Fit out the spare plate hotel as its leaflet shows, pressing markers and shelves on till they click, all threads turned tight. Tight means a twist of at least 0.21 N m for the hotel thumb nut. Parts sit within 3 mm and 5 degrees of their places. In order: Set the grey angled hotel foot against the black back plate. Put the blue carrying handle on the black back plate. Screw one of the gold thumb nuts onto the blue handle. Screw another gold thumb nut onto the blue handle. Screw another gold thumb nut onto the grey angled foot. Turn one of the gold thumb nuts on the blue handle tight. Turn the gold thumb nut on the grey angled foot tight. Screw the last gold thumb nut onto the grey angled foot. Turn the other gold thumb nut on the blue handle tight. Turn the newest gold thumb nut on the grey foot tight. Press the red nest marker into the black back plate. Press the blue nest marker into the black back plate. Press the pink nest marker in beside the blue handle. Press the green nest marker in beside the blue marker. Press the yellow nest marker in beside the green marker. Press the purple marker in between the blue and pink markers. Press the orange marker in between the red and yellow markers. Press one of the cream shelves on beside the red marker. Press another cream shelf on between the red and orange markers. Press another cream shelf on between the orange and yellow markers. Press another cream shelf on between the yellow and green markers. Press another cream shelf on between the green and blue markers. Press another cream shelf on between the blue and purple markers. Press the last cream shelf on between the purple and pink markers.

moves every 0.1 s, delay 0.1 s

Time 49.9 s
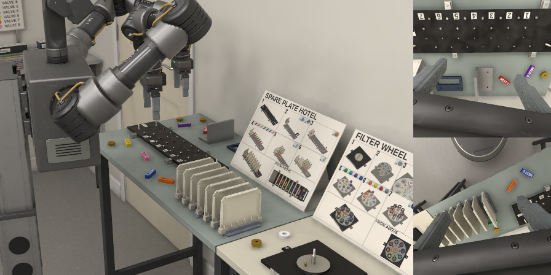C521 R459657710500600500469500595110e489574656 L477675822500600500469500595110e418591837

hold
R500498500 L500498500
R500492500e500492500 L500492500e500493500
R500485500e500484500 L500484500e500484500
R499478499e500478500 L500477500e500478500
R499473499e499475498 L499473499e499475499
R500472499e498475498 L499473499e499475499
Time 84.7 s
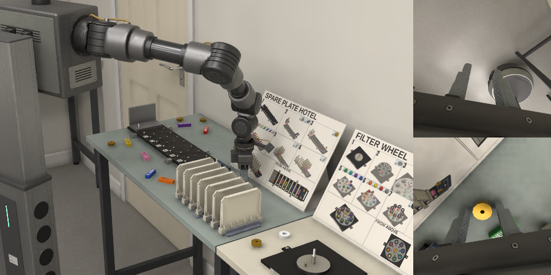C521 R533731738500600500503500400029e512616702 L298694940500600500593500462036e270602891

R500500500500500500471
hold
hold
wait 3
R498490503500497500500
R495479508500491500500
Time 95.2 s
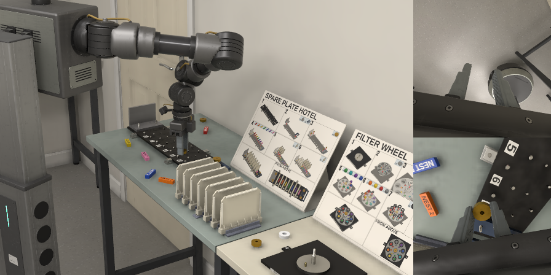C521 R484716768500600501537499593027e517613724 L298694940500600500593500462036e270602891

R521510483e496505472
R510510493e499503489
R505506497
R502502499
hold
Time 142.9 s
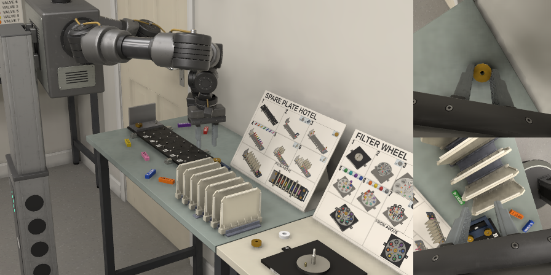C521 R501687717500600501404500471039e492597661 L496731896508594533597500477027e439633878

hold
hold
hold
L496490498e499489509
L490480495
L475474489
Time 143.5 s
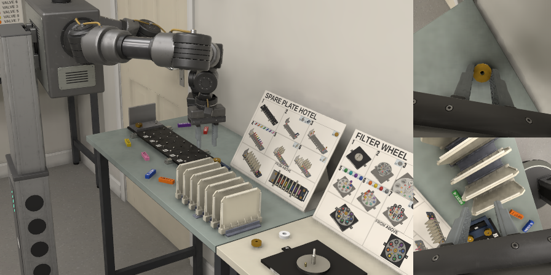C521 R501687717500600501404500471039e492597661 L495728895508594534597500477027e438630882

L459477482
L448481477500499500500e479485533
L444485475e486478524
L442489474500498501500e496471513
L442490474e499473508
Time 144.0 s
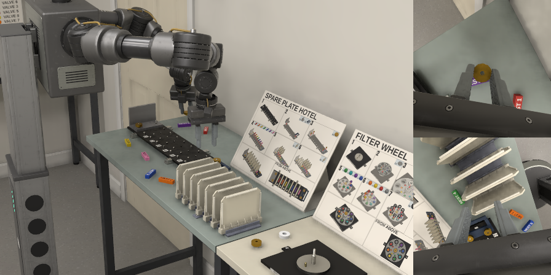C521 R501687717500600501404500471039e492597661 L474719885509594534597499478027e430619896

L443492474500498502500e503479501
L446495477e503488499
L460502483
L475508490
L488510495
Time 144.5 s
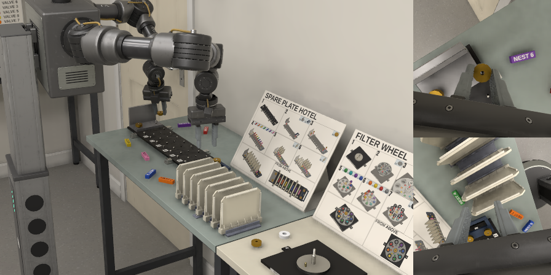C521 R501687717500600501404500471039e492597661 L450716874507594534598500480027e431615896

L494506497
hold
hold
hold
hold
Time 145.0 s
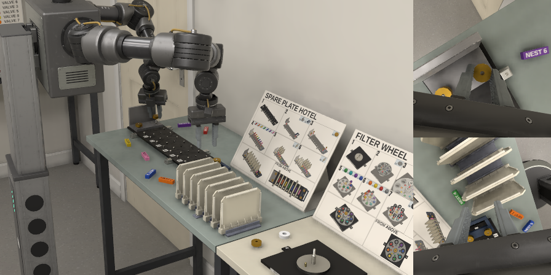C521 R501687717500600501404500471039e492597661 L447719873507594534598500480027e431617896

hold
L501501499499500500500
L501501497
L500502498
L500503499
